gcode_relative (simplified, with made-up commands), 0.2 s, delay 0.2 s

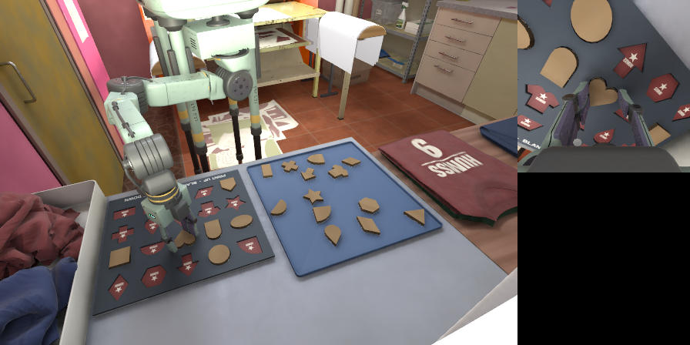R 652 -359 32, 0 0 -100, 48 -88 0, 47. Base. Camera 1099 -360 558, -68 34 -65, 49 87 -5

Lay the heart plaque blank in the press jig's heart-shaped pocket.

G91 G1 X0.0 Y0.0 Z0.0 A0.0 B0.0 C0.0 S62.0
